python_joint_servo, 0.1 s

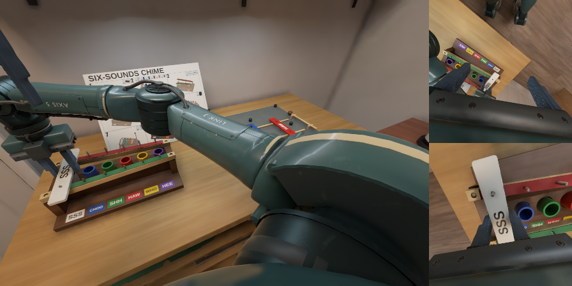R joints 92 2 -86 45 -92 95 67, 592 -30 102, 0 -1 -100, -40 -92 1, 34. L joints 144 11 -102 82 -38 98 -111, 353 -2 369, 0 0 -100, 0 100 0, 110. Torso joints 339. Base. Head -48 38. Camera 87 -64 439, 52 -59 -62, -75 -67 0
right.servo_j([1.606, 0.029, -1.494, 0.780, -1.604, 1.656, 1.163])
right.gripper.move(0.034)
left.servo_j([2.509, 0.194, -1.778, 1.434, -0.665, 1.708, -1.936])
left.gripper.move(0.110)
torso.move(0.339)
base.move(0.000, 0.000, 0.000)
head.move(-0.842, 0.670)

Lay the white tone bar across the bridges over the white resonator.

right.gripper.move(0.049)
head.move(-0.840, 0.669)
